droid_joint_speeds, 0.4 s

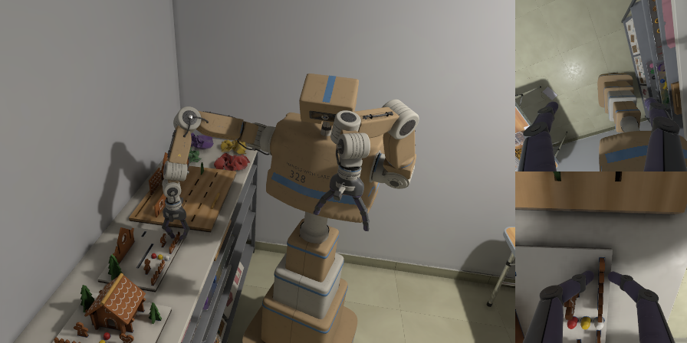R joints -56 133 16 98 -39 16 27, 366 -460 39, 0 1 -100, -29 96 1, 20, tips 0 -19 146, 0 18 146. L joints 155 -2 -145 72 -71 76 -127, 398 187 401, 0 0 -100, 0 -100 0, 126, tips 0 75 146, 0 -74 147. Torso joints 538. Base. Camera 1320 380 1094, -76 -39 -51, -47 88 3

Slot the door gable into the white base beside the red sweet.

[0.17, -0.01, -0.03, 0.07, -0.09, 0.06, -0.01, 0.84, 0.000, 0.000, 0.000, 0.000, 0.000, 0.000, 0.00, 0.00, 0.00, 0.00, 0.00, 0.00, 0.00, 0.00, 0.000, 0.000, 0.000, 0.000, 0.000, 0.000, 0.000, 0.000, 0.000, 0.000]
